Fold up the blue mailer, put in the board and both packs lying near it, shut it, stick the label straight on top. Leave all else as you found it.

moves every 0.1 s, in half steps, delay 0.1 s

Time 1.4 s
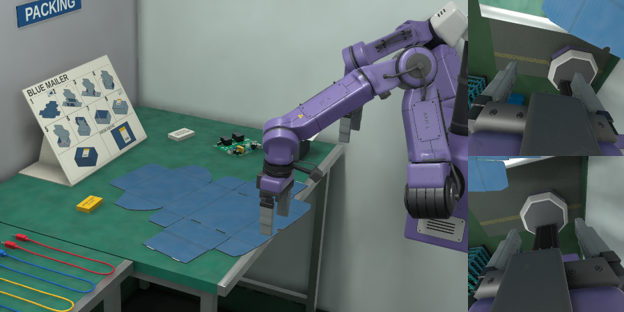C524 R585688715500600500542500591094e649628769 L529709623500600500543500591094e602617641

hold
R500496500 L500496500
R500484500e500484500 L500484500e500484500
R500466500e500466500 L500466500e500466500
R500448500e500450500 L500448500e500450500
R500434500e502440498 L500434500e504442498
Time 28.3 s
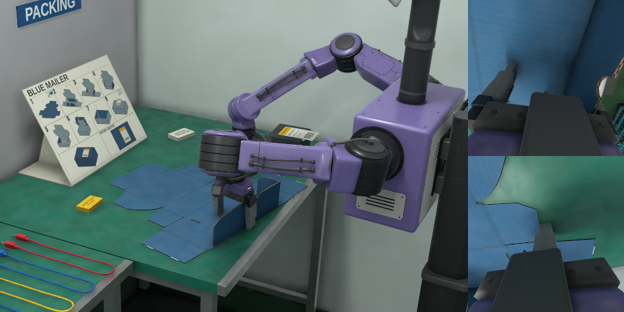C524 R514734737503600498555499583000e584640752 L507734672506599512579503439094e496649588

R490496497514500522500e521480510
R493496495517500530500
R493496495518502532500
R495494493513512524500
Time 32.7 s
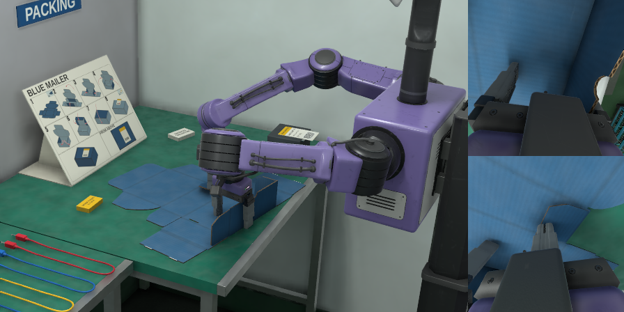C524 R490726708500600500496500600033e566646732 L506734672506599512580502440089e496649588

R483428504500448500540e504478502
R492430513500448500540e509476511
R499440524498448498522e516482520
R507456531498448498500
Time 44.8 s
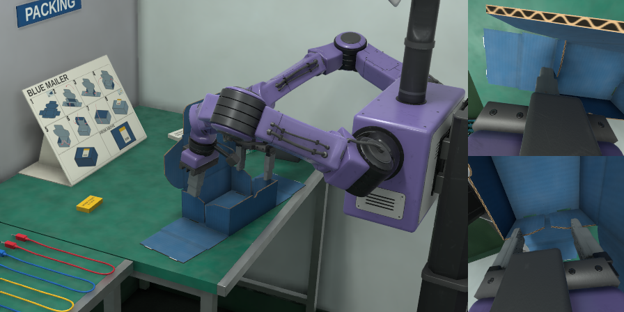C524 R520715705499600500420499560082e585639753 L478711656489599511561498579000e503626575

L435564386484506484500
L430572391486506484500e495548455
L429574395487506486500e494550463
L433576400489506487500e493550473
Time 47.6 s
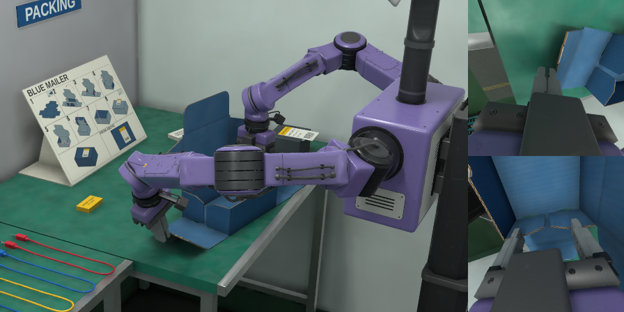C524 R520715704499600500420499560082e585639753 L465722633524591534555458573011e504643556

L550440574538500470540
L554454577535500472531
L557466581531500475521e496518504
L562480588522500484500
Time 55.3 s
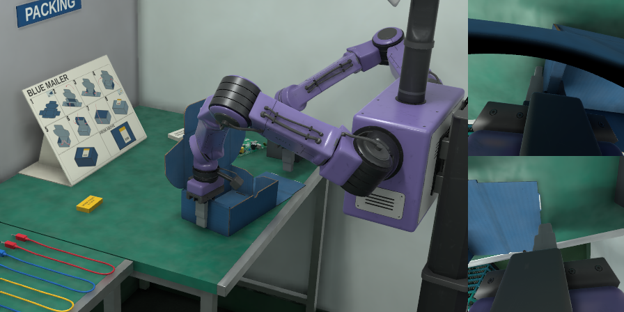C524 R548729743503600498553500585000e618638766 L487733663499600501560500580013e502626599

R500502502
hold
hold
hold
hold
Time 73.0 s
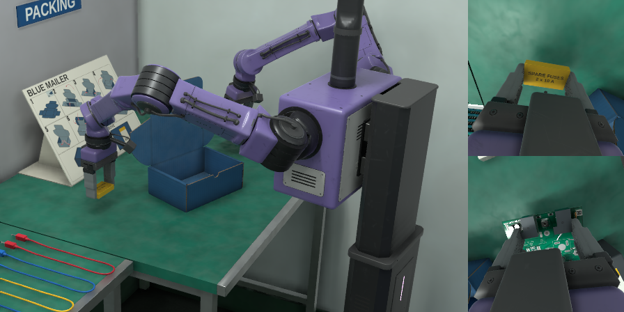C524 R507710794483597518573500568082e593620780 L422719678500600500548500588069e463623613

R560470376e547462479 L636458469498530498500e534452427
R559478374498496500500e535462476 L641458482498530498500e535456444
R536484375e505462474 L642456490498528500500e537458456
R508490380e469460470 L634460493498526498500
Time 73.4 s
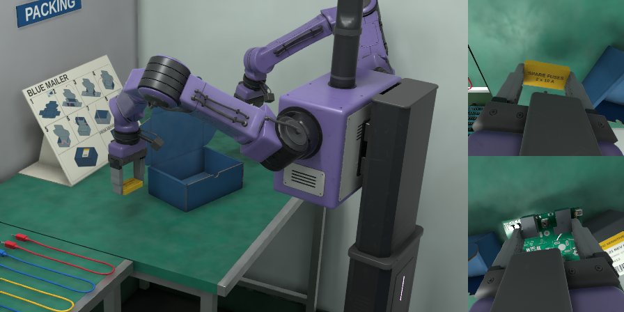C524 R516705775483597518572500569082e599614777 L443712673500600500561500579069e468616603

R469494386e428460464 L599472495498520498500
R436500390500498498500e394466458 L557484494
R412504393e375474451
R399508394500496500500e369486447
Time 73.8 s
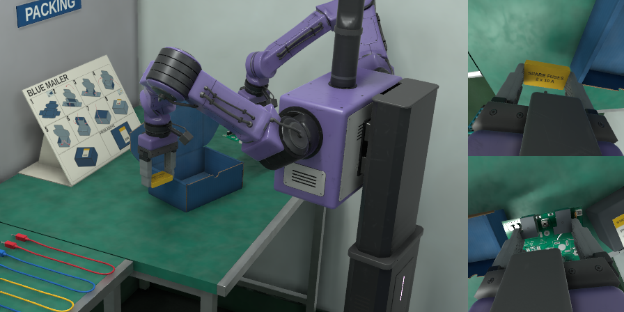C524 R511704757484597518572499570082e585608771 L458707672500600500569500572069e471612600

R395508393498496502500e372496441
R394508391498496502500e376504438
R393506393e383512432 L502500500
R393506393498496502500e387520429
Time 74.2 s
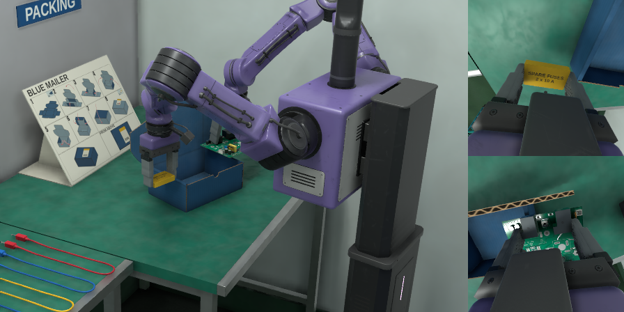C524 R495706741484597518571499571082e565607761 L458707672500600499569500572069e471612600

R391508393e396528426
R397508398e405534429
R424506423
hold
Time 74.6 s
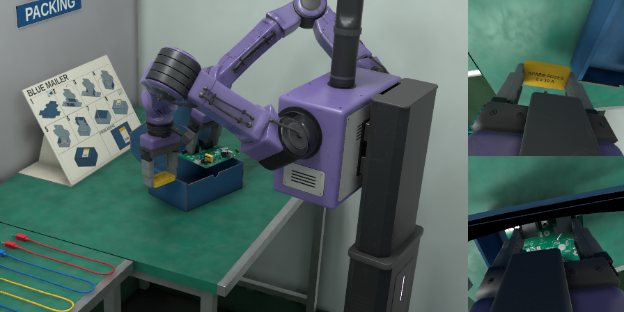C524 R479707725484597517570499572082e550612750 L458707672501600499569500572069e471612600

hold
R496498496
hold
hold
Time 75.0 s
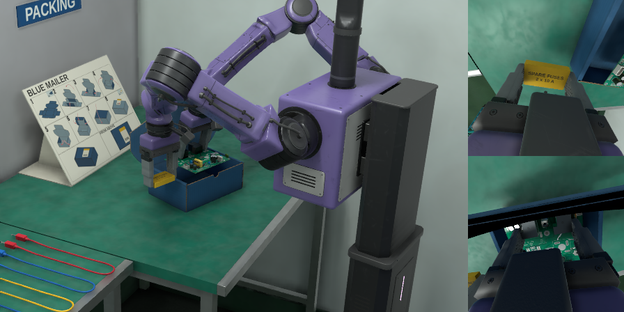C524 R475707722483597517569500572082e548612748 L458707672500600499569500572069e471612600

hold
hold
R498540504
R495580506
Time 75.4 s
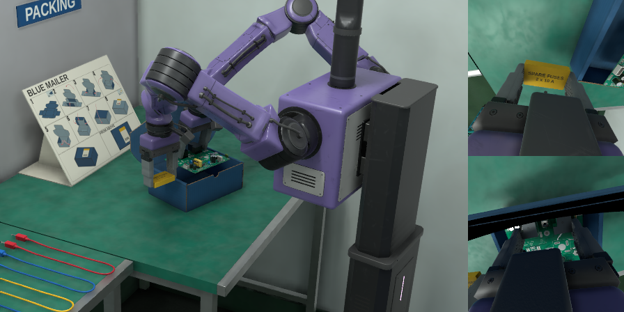C524 R475707721483597517569500572082e548613748 L458707672501600499569500572069e471612600

R493614505e457556493
R494620503e455562493
R496602502e462556494
R500576502
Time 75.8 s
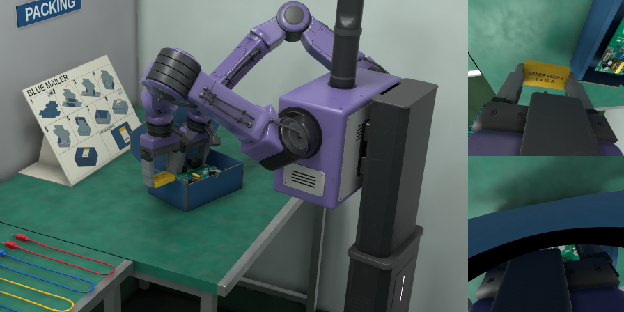C524 R474724722483597517570500572082e541621747 L458707672501600499569500572069e471612600

R502544500
R500522500500500500511
R500506500
hold
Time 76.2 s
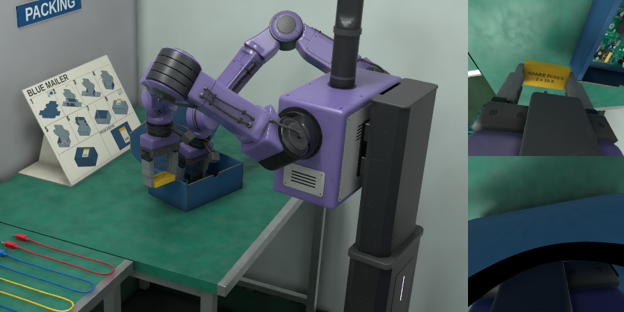C524 R474731722483597517569500572093e539624746 L458707672500600499569500572069e471612600

hold
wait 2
R500456500
R502412500e531456512
R502376502e546438517
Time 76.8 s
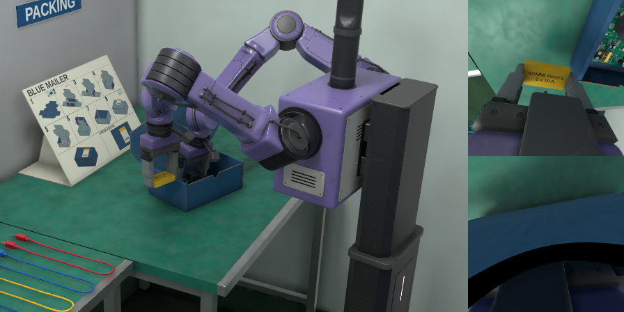C524 R474726723483597517570500572093e541622747 L458707672501600499569500572069e471612600

R509372509e554438522 L506498505
R532404534500500502500e563444533 L526498533
R557444563502498502500e573454549 L551496566
R581482588504498502500e582464560 L572496595
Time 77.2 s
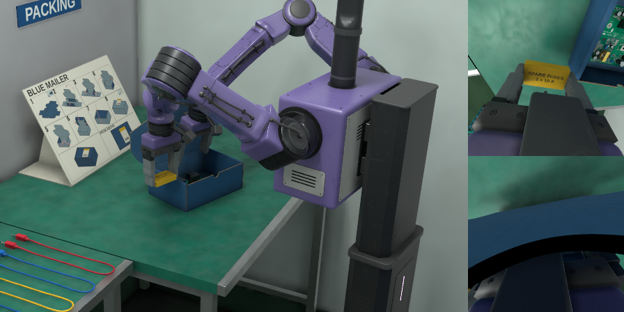C524 R477710726482597517569500572093e550612751 L461707676501600500569500572069e471611604

R593500601504498502500e589472567 L582496608
R599508606504498504500e595478567 L586498610
R599510604504498504500e599486566 L586500608502500500500
R599510604e606492562 L584504606
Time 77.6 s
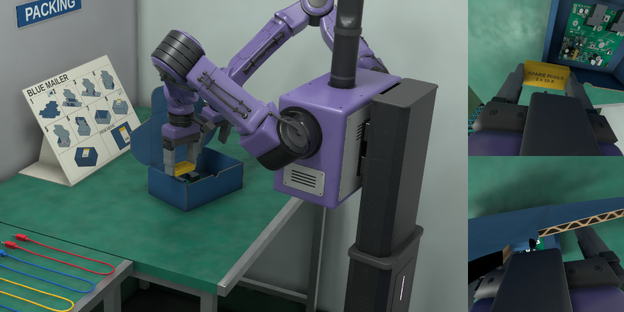C524 R492710743479596519568501573093e565608762 L473707693500600499569501572069e473608622

R599512604504500502500e610500561 L581512602
R599512606504500502500e614508557 L563536584
R593512605506498503500e617516554 L540564559
R571512603506498503500e601524546 L516590534
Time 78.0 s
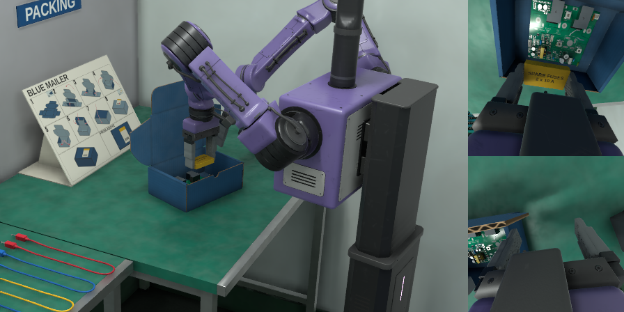C524 R507712759477595520568501573093e583609772 L484711707500600499569501572069e476609638

R539512601506498503500e576530537 L502602516
R495512600506500503500e531532528 L497590508
R454512599506500505500e492532521 L496570502
R422512598e456534515 L496542502
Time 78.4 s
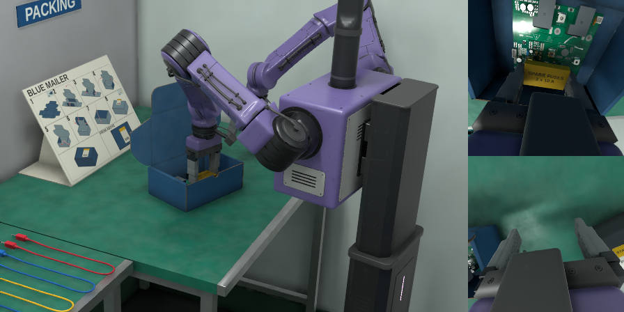C524 R510714775475594522567500574093e591614777 L485725709500600500569500572069e475616646

R402512598506498505500e436538513 L498520500500500500511
R392512596e426542510 L498506500
R388510596506498505500e423548507
R388510596505498507500e421554503
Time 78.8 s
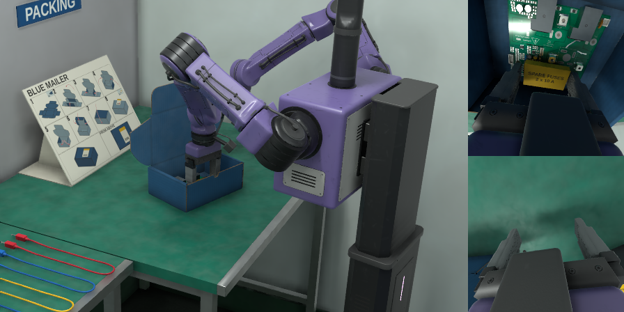C524 R495716790473593524567500575093e581620779 L484728709500600500569500572080e474617647

R387510594505498507500e420560499 L500498500
R387512594505498507500e418568495
R387510594505498507500e413576490
R387510594e407590483
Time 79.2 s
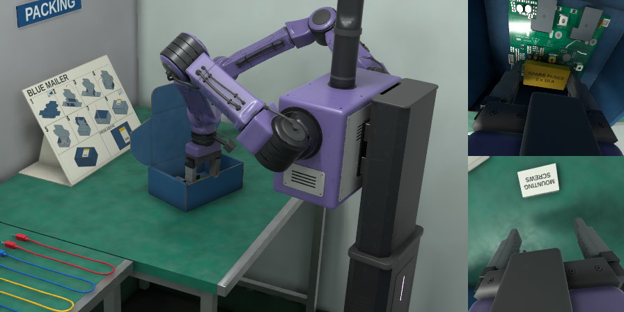C524 R477717805471592526566500575093e568631778 L485727709500600500569500572080e474617647

R391510590503498506500
R420508563
R454506535
hold
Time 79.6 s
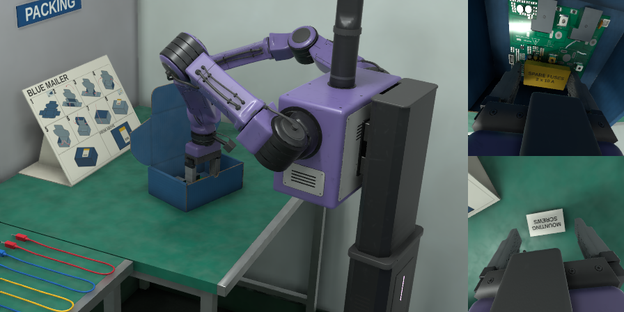C524 R464719817469591527565500576093e556643775 L484728709500600499569500572080e474617647

R494500501502500502500
hold
R498500500
R498504500
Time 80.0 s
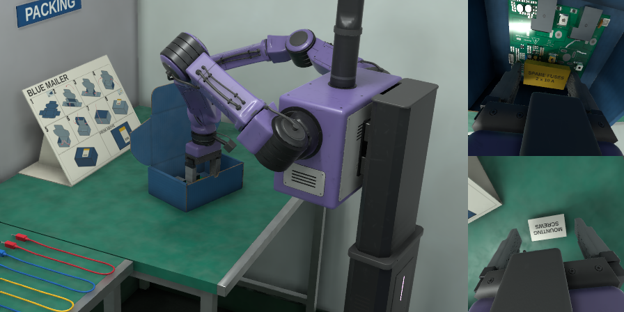C524 R463719817468591527565500576093e555644775 L484727709500600500569500572080e474617647

R498526500
R500550498
R500566498
R498566500
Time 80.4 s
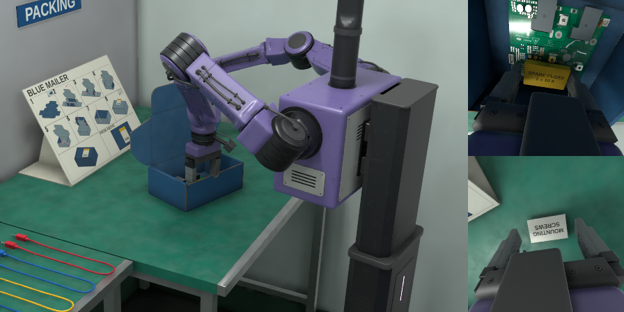C524 R463725817468591527565500576093e554647774 L485727709500600500569500572080e474617647

R498556500
R498542500
R500526500
hold
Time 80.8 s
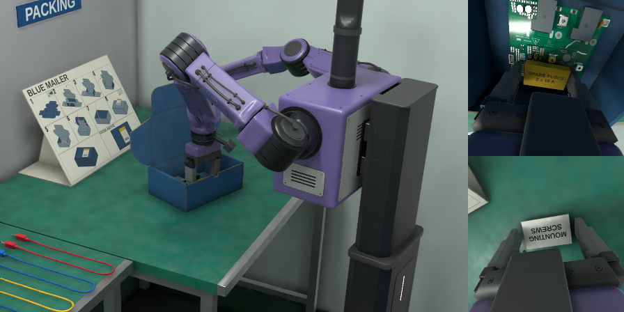C524 R462732817468591527565500576093e552651773 L484727709500600500569500572080e474617647

hold
R500500500500502500483
R500500500
hold
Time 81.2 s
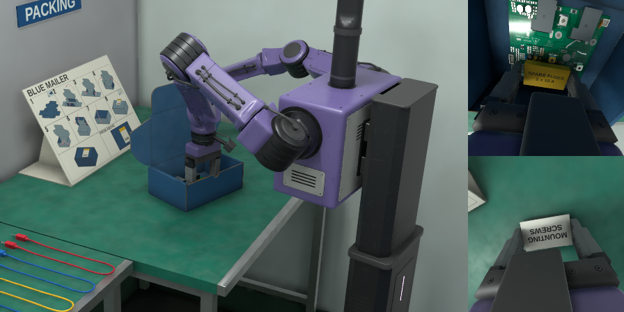C524 R462733817468591527566500575079e552652773 L484727709500600500569500572080e474617647

hold
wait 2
R502464498 L500456500
R509430493e525448513 L498412498500502500463
R531412475e550416524 L493378493502506500500
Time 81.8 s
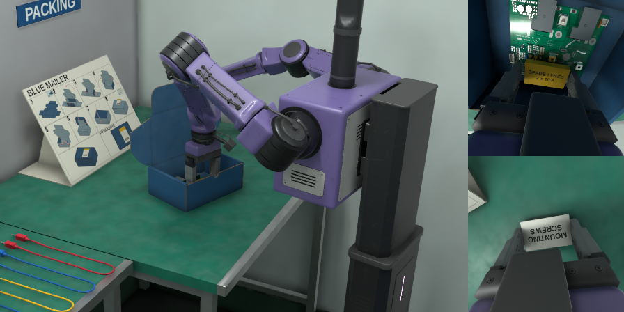C524 R462730817469591527566500575078e553649773 L484723709500600500569500572074e475614645

R558418450e571402530 L484376484500512500500
R583436429e587394528 L465396470500526500500
R598450415e594394519 L444418457498538500500
R607458410500502500500e595402511 L429436448498546500500
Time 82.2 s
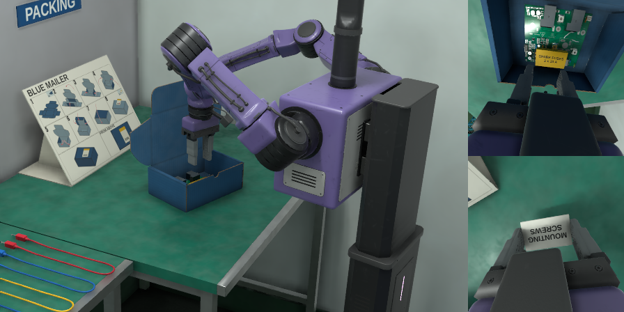C524 R473718808468590528566500575078e565633778 L480705706500600500577500564043e474609633

R610460404 L424442443500550500500
R612460404 L422444439500550500500
R612460402498502498500e592430490 L422444439500550500500
R612462404e592440488 L422444441500550502500
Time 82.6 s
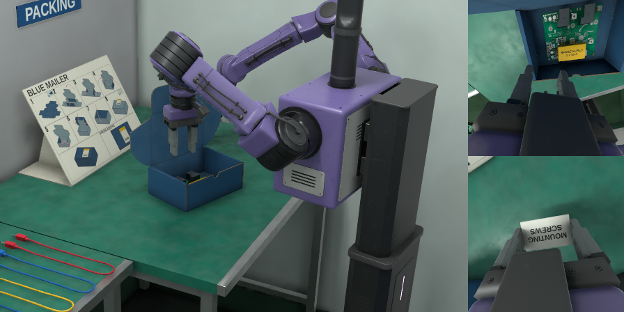C524 R490711794468590529566500575078e580619777 L468696696501600500591499541043e471610618

R608464402e588448486 L422444443498552502500
R597470394498502498500e573452480 L422446445498552502500
R581478387e548454471 L422450447498552500500
R556488376e510454465 L423458451500550500500
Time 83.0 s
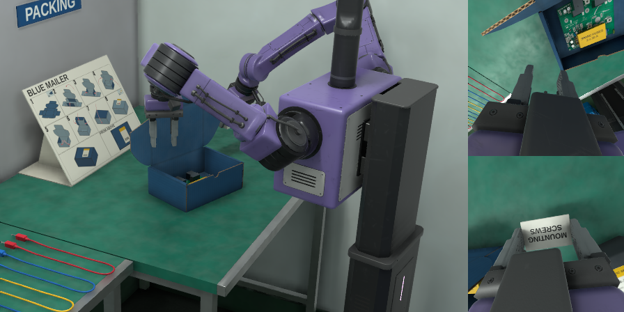C524 R505706778468591528567500574078e592611775 L456687688500600500599500514043e469614607

R529496370500502498500e471454456 L423466455500550500500
R490502372e429458450 L424472459500550500500
R456506378500504500500e400468442 L424474463500552500500
R427506385e380480436 L423476465500552502500
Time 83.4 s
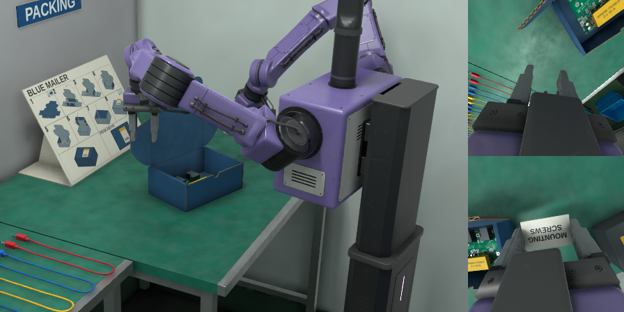C524 R507705758469590529568499573078e585604767 L444682681501600500599499486043e467618601

R408506387498502500500e377492434 L423476465500552502500
R400506388e377504430 L425476465500550502500
R396506387498500500500e383514428 L429476466500548500500
R394506389e390522425 L450484476500536500500
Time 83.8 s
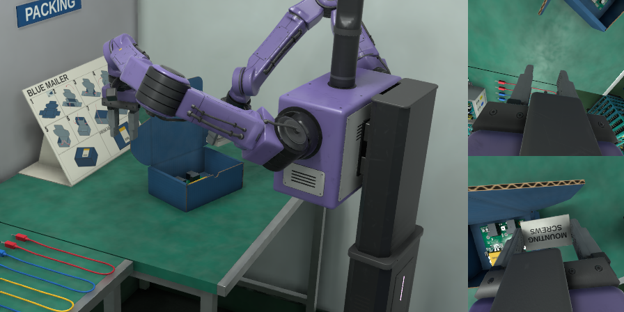C524 R492706741470591530569499572078e565603756 L432678676500600500591500459043e466622599

R395508393e398530426 L472490485
R406522405498502502500e407538431
R422540425
R445572453
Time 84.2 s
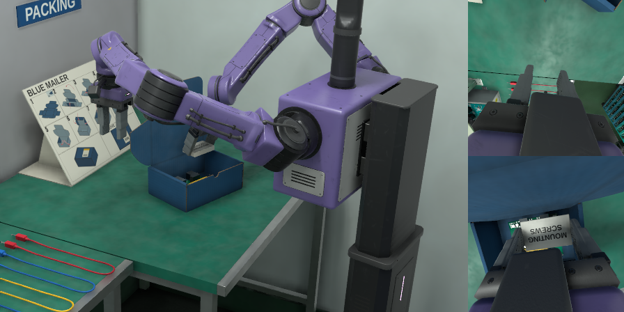C524 R477709726470591530570499572078e550608745 L428677674500600500587500451043e465623598

R466594480e439558471
R482594496e451554484
R494576503
R498546504
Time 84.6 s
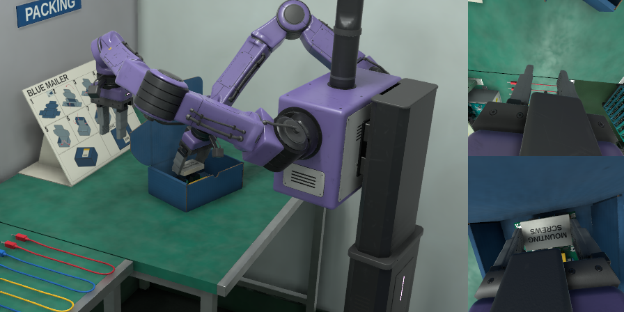C524 R472723723470591530570500572078e541617741 L428677674500600500587500451043e465623598

R500524502500498500512
R500508500
R500500500500500500500 L500500500
hold
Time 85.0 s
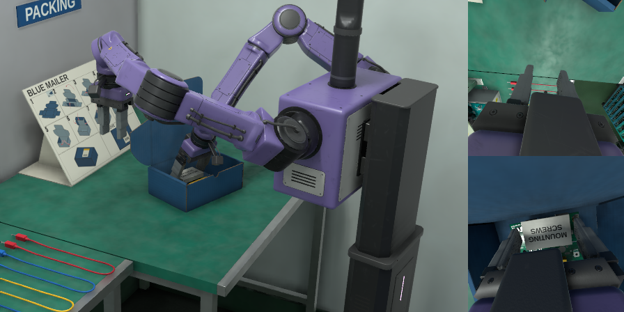C524 R473726724470591529570500572090e540618741 L428677674500600500587500451043e465623598

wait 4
R500456500
R502412500500498500460e538456516
R509384505500492500460e559440529
R523386509500484500467e570442542
